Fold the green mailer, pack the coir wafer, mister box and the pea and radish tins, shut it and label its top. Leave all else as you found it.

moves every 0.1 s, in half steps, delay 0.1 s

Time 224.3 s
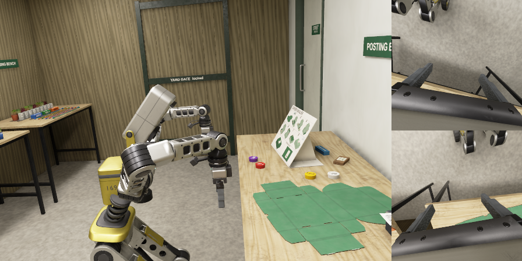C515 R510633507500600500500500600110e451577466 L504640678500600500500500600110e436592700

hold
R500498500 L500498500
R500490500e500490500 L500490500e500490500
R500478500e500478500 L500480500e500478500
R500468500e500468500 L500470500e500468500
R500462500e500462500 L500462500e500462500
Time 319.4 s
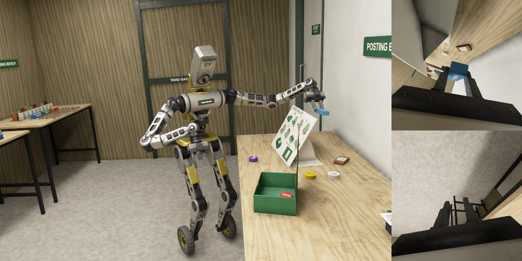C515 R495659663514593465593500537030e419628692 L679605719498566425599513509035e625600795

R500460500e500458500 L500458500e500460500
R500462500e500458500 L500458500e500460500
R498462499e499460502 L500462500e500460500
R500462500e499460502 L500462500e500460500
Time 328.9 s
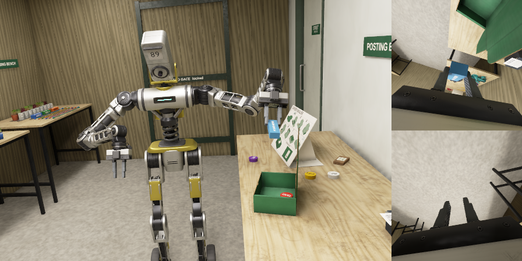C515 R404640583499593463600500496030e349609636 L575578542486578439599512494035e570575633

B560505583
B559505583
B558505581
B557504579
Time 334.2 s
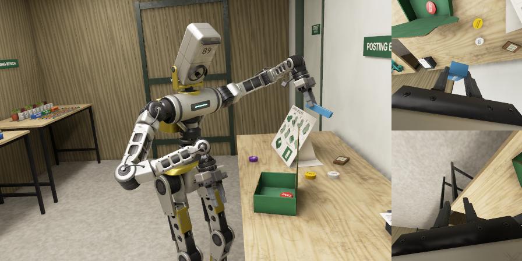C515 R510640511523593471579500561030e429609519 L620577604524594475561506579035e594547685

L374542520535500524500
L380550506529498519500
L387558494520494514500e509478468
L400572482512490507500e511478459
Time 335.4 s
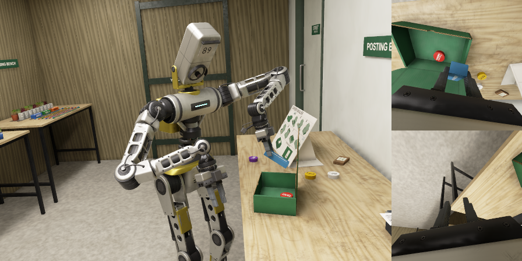C515 R510641511523593471579500561030e428609519 L574630587530595490535499594035e602547640

L499594486494496495500e507574461
L504588501e506576487
L505586504500500500500e507580498
L504576501e503568503
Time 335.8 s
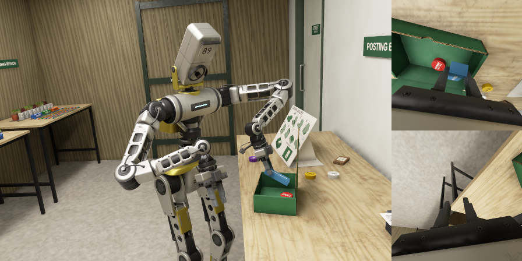C515 R510640511523593471579500561030e429609519 L574650585532594489533500594035e603563634

L503562503
L503550503e497540500
L503546503e498544509
L503538503e496538507
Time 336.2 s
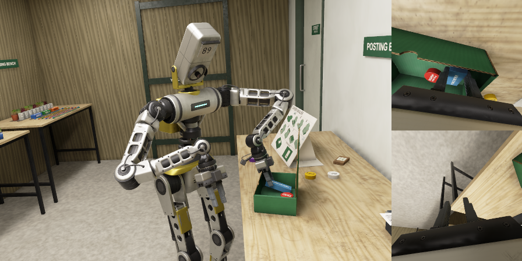C515 R510641511523593471579500561030e428609519 L575662586532594489533500594035e602573635

L502528501
L500514500
L500506500500500500510
L500502500500500500507
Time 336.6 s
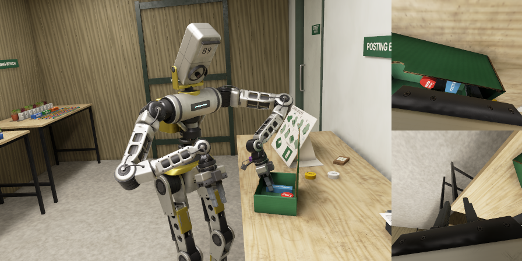C515 R510640511523593471579500561030e428609519 L575665586533594488533500594045e602576635

hold
hold
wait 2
L497450497
L495400496
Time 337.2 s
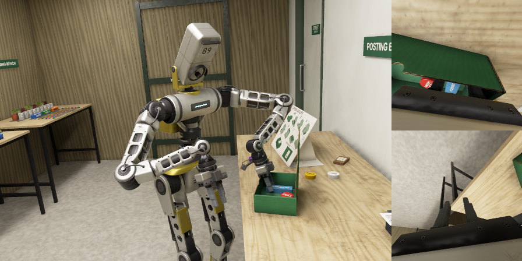C515 R510641511523593471579500561030e428609519 L575665586533594489533500594042e602574635

L495378496502500501500e510426519
Re500500500 L499380502506500500500e504424517
L517386520517500496500e502428523
L536392541526500493511e500430537
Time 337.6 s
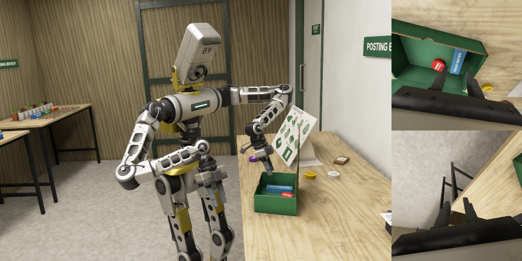C515 R510641511523593471579500561030e429609519 L575639586533594491533498594042e604559640

L549398557529498493500e496434549
L554404563528494492521
L559412570521490491500
L563420574513484490522
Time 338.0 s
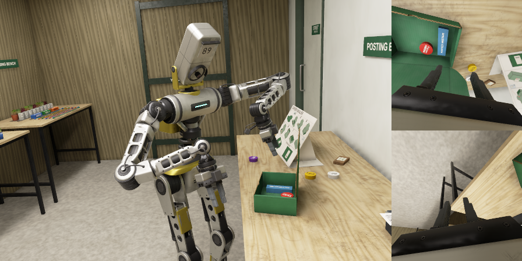C515 R510641511523593471579500561030e429609519 L585618598538592510530478593074e603548653

L570430575503476490500
L580442573496470489513
L592458564486462488500
L603474555478456486500
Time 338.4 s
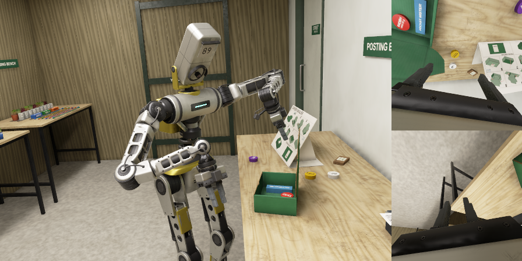C515 R510640511523593471579500561030e428609519 L602604613542589517511476597109e599550675

L611492539473452482500
L616510524471452481500e486520532
L617530512474454481500e495510512
L615542506477456481500
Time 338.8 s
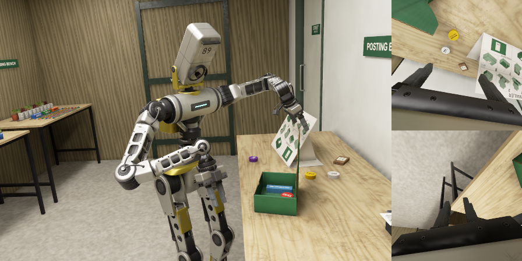C515 R510640511523593471579500561030e428609519 L625604620546588514475497597109e596555684

L610554509483460480500
L605564515489464483500
L596570526496468483500
L590574536502472486500
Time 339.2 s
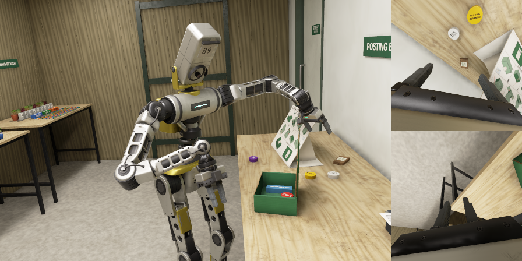C515 R510640511523593471579500561030e428609519 L649616623552583519449512585109e599558679

L582576548505476488500
L576576559509478489500
L570574566512482489500
L563574571513484490500
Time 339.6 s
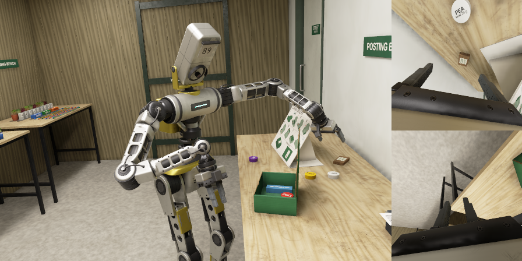C515 R510640511523593471579500561030e428609519 L666631634554578533435513575109e601562672

L559570573514486493500
L551564567512488495500
L532542543508492496500
L514520517504496498500
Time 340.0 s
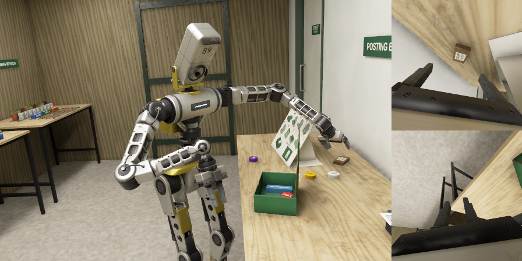C515 R510640511523593471579500561030e428609519 L678645649553571546428509569109e603569665

L503506503
hold
hold
hold
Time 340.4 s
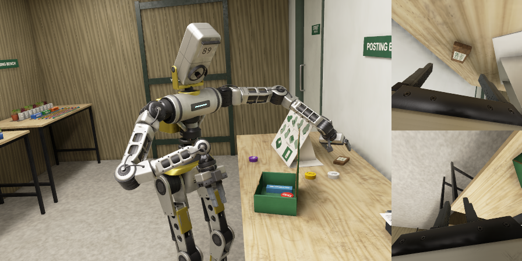C515 R510641511523593471579500561030e428609519 L679646650553571547427509568109e603570664

L505528507500498500468
L511556512500498500466
L516570516500498500500
L516566516
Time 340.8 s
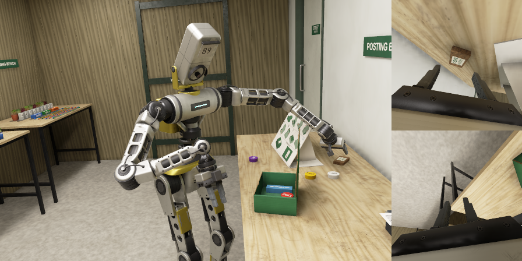C515 R510641511523593471579500561030e429609519 L681656653552571548426509567075e603576659

L514558514
L511548512
L508528506
hold
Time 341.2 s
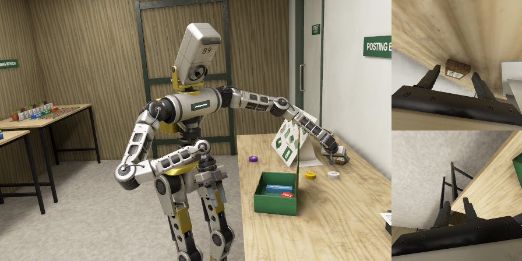C515 R510641511523593471579500561030e428609519 L683666655552571548426509567075e602585653

hold
L498500499500500500478
hold
L500500500
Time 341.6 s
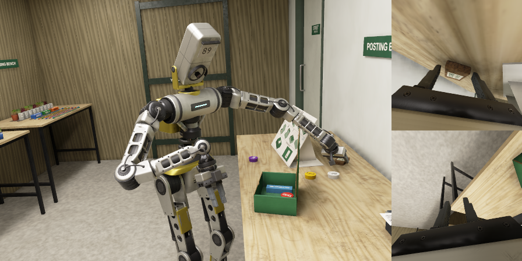C515 R510641511523593471579500561030e428609519 L683666655552571548426509567055e602585653

L500500500500500500496
L498494499
L489462491e510458522
L483428483e512432539
L477412481
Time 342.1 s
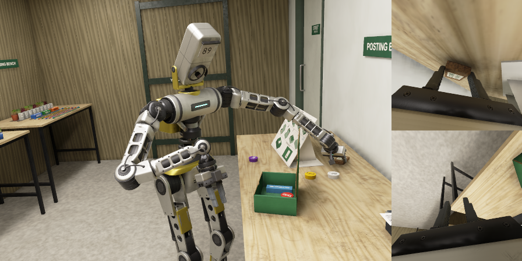C515 R510641511523593471579500561030e428609519 L682661654552571548426509567055e603577658

L479420482
L486448488
L495478493
L500494497
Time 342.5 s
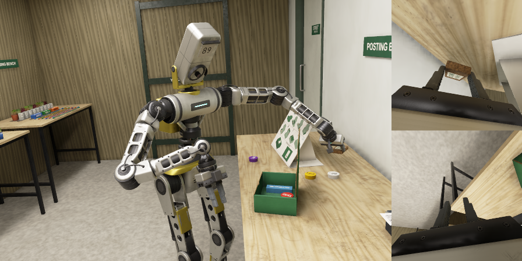C515 R510641511523593471579500561030e428609519 L678647650552571548426509567055e603570664

hold
hold
hold
L470472464503518515500
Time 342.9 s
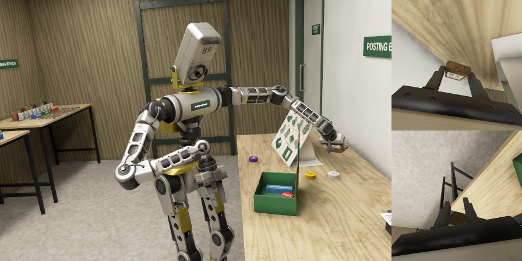C515 R510641511523593471579500561030e428609519 L678646650552571548426509567055e603570664

L438446427503536531500
Re500502500 L416430416502540535500e490454536
L407432427502538535500e490462534
L398436441497532534500e488474537
